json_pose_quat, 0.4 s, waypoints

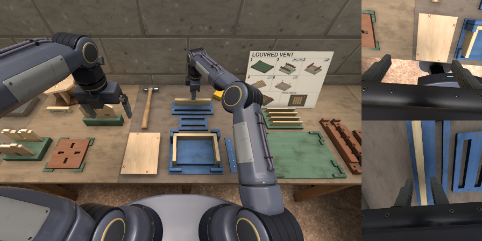R 669 -68 92, 0 0 -100, -100 0 0, 32. L 381 232 286, 0 0 -100, 0 -100 0, 110. Base. Head 0 53. Camera 47 1 700, 60 0 -80, 0 -100 0
{"right": {"position": [0.669, -0.068, 0.092], "rotation": [0.001, 0.706, -0.708, 0.000], "gripper": 0.032}, "left": {"position": [0.381, 0.232, 0.286], "rotation": [0.001, 1.000, 0.000, -0.001], "gripper": 0.110}, "base": [0.000, 0.000, 0.000], "head": [-0.001, 0.930]}

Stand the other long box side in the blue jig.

{"right": {"position": [0.669, -0.066, 0.048]}}
